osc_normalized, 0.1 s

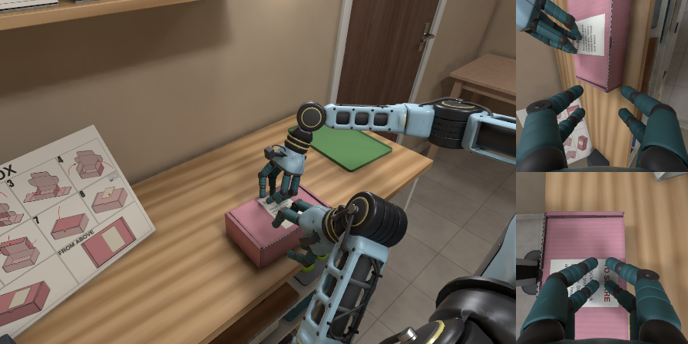R 564 1 94, 1 49 -87, 100 -1 1, 9, tips 19 -13 131, 19 13 131, -19 11 130, -19 -12 131. L 406 85 149, 68 3 -73, -73 0 -69, 50, tips 19 33 131, 19 -33 131, -19 -33 131, -19 33 131. Base. Camera 93 423 659, 62 -49 -61, -62 -78 1

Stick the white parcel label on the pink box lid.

[0.000, 0.000, 0.000, 0.000, 0.000, 0.000, 0.83, 0.000, 0.000, 0.000, 0.000, 0.000, 0.000, 0.000, 0.006, 0.001, 0.000, 0.000, 0.000, -0.014, 0.049, 0.005, 0.020, 0.050, 0.020, 0.11, 0.000, 0.000, 0.000, 0.000, 0.000, 0.000, 0.000, 0.000, 0.000, 0.000, 0.000, 0.000, 0.000, 0.000, 0.000]
